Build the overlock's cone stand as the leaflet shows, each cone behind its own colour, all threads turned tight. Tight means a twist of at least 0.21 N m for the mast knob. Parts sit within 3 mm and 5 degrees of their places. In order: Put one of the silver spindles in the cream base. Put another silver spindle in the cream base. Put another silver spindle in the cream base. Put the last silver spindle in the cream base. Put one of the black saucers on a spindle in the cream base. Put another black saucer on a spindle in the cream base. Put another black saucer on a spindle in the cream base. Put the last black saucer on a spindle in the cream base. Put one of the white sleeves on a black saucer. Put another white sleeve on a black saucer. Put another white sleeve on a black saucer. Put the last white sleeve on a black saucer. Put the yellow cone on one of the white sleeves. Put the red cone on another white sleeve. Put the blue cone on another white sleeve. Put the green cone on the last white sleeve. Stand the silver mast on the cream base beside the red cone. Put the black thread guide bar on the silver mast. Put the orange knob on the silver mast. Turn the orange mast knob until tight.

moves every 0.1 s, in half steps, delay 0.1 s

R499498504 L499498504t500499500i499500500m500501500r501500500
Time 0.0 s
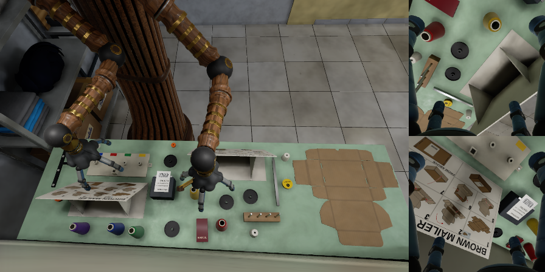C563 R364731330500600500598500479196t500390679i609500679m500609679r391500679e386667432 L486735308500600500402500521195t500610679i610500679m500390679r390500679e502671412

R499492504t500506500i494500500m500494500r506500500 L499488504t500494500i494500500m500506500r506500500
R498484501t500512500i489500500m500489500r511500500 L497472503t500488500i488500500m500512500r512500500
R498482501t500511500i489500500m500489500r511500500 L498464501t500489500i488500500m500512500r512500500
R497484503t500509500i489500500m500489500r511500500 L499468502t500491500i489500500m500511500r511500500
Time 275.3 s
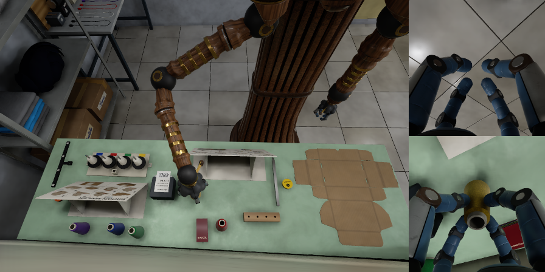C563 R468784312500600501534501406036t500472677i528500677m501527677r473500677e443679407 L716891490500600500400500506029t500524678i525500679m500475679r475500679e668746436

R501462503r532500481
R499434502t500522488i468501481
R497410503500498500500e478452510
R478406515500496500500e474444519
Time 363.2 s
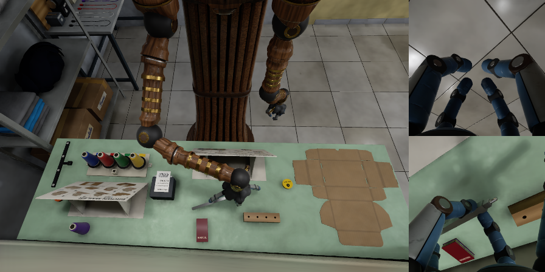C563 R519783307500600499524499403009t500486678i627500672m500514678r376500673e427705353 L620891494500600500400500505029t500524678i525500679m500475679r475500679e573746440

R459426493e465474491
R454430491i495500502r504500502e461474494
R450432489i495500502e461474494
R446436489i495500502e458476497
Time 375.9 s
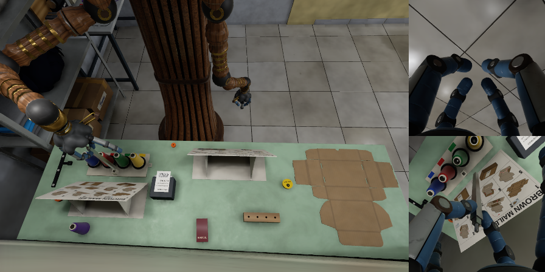C563 R361705339500600500495500400007t500487677i621500675m500514678r379500675e285649407 L550891525500600500400500505029t500524678i525500679m500475679r475500679e503746471

B486464500
B489473500
B493483500
B497492500
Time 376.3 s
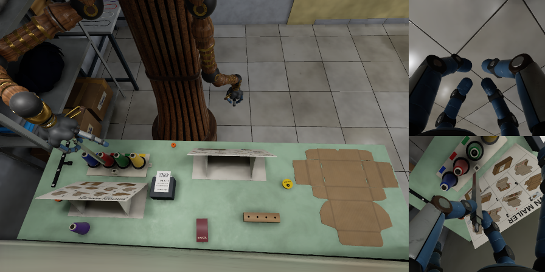C563 R349705345500600500495500400007t500487677i620500676m500514678r379500675e273649412 L538891531500600500400500505029t500524678i525500679m500475679r475500679e491746477

hold
hold
hold
hold
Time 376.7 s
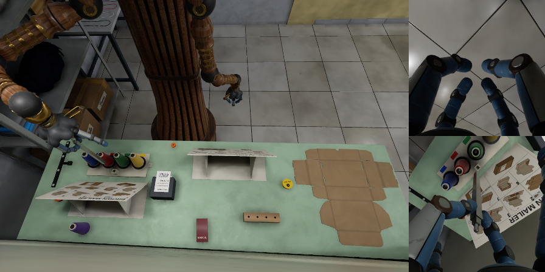C563 R350705345500600500496500400007t500487677i620500676m500514678r379500675e272649413 L538891531500600500400500505029t500524678i525500679m500475679r475500679e491746477

hold
hold
hold
hold
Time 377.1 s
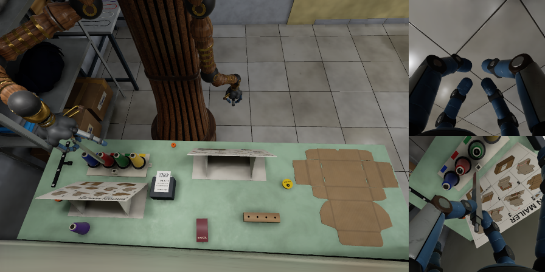C563 R349705345500600500495500400007t500487677i620500676m500514678r379500675e272649413 L538891531500600500400500505029t500524678i525500679m500475679r475500679e490746477

R506514501
R510534498
R512556497
R511570496
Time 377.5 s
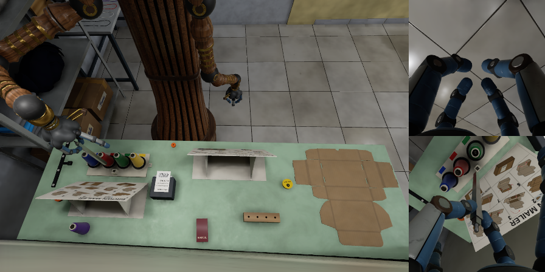C563 R350710344500600500495500400007t500487677i620500676m500514678r379500675e273651413 L538891531500600500400500505029t500524678i525500679m500475679r475500679e491746477

R507570499e505532502
R503564503
R500546504
R501530503
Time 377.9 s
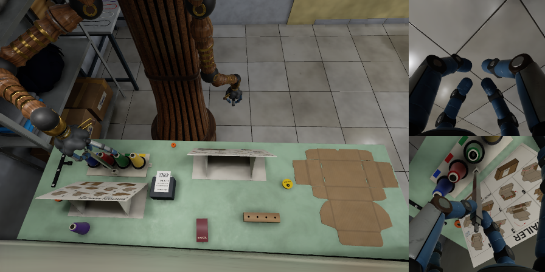C563 R351727344500600500495500400007t500487677i620500676m500514678r379500675e275661413 L538891531500600500400500505029t500524678i525500679m500475679r475500679e490746477

R501512503
hold
hold
R502500501
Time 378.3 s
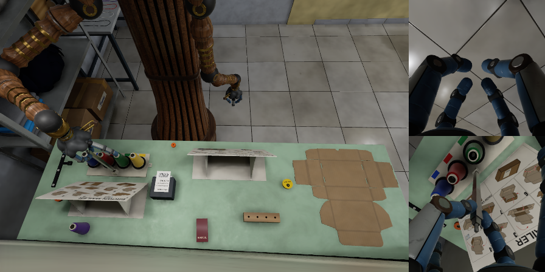C563 R351729344500600500495500400007t500487677i620500676m500514678r379500675e275662414 L538891531500600500400500505029t500524678i525500679m500475679r475500679e490746477

R502502501
R502504501
R500506500
R499508502
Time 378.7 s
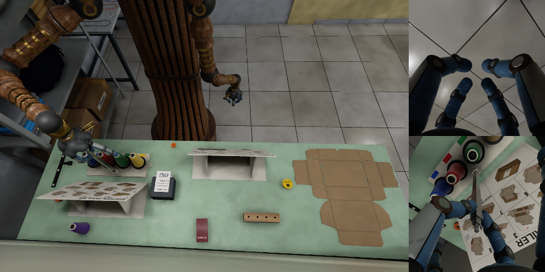C563 R351730343500600500495500400007t500487677i620500676m500514678r379500675e275663414 L538891531500600500400500505029t500524678i525500679m500475679r475500679e490746477

R499508502
R497508501
R498508499
R500506500
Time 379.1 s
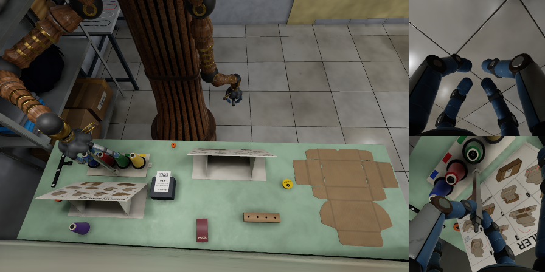C563 R351733343500600500495500400007t500487677i620500676m500514678r379500675e275664414 L538891531500600500400500505029t500524678i525500679m500475679r475500679e490746477

hold
R501500503
hold
hold
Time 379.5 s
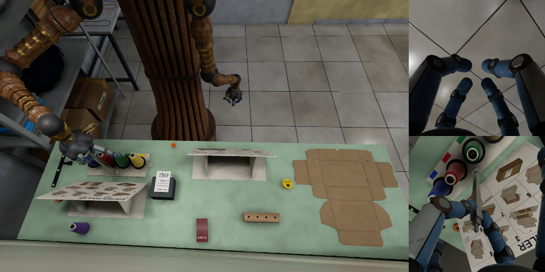C563 R351734343500600500495500400007t500487677i620500676m500514678r379500675e275665414 L538891531500600500400500505029t500524678i525500679m500475679r475500679e490746477

hold
hold
hold
hold
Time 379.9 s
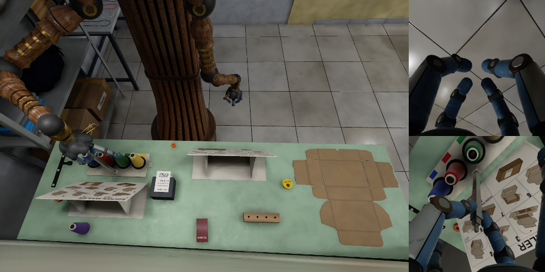C563 R350734343500600500495500400007t500487677i620500676m500514678r379500675e275665414 L538891531500600500400500505029t500524678i525500679m500475679r475500679e490746477

hold
hold
Rt500521487i499500500m500466475
hold
hold
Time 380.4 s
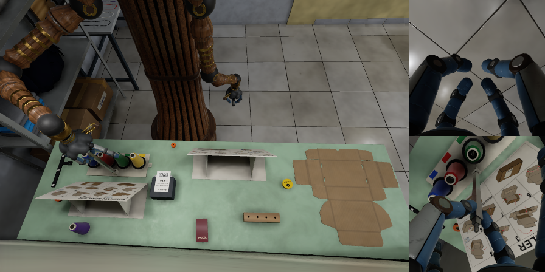C563 R350734343500600500495500400007t500487678i619500676m500513678r379500675e275665414 L538891531500600500400500505029t500524678i525500679m500475679r475500679e490746477

Ri497500501
hold
hold
hold
R503496503
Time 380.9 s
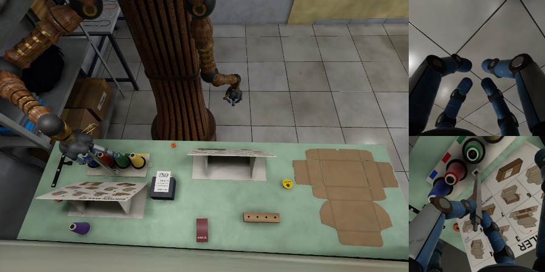C563 R350734343500600500495500400007t500486678i616500677m500513678r379500675e275665414 L538891531500600500400500505029t500524678i525500679m500475679r475500679e490746477

R502496505
R503496508
R502496510
R502494510
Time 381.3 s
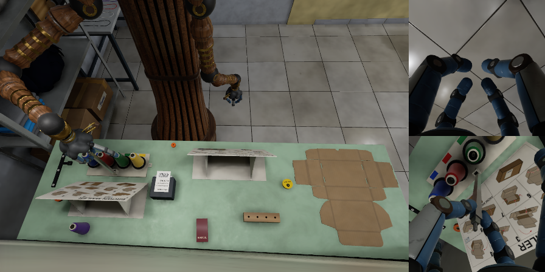C563 R351733344500600500495500400007t500486678i616500677m500513678r379500675e275665415 L538891531500600500400500505029t500524678i525500679m500475679r475500679e490746477

R502494510
R503496508
R501498507
R502498505
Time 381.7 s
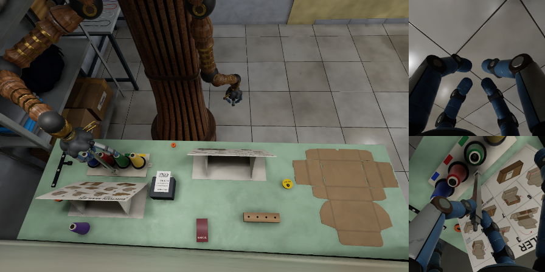C563 R351733345500600500495500400007t500486678i616500677m500513678r379500675e274665415 L538891531500600500400500505029t500524678i525500679m500475679r475500679e490746477

hold
hold
R501496503
hold
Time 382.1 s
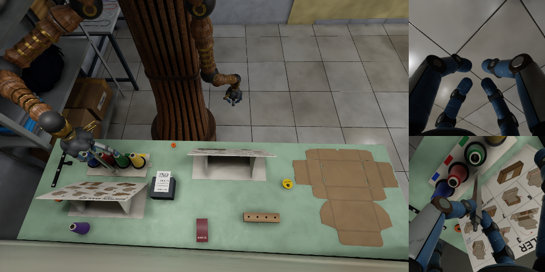C563 R351733346500600500495500400007t500486678i616500677m500513678r379500675e274665416 L538891531500600500400500505029t500524678i525500679m500475679r475500679e490746477

hold
hold
hold
hold
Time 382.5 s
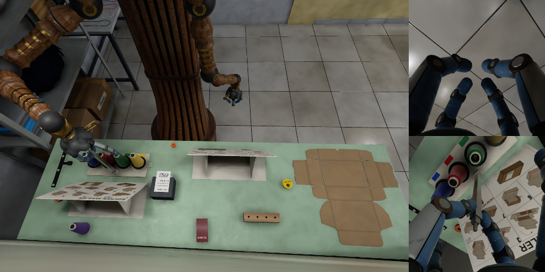C563 R351733346500600500495500400007t500486678i616500677m500513678r379500675e274665416 L538891531500600500400500505029t500524678i525500679m500475679r475500679e490746477

hold
hold
Rt500522485m500468476
hold
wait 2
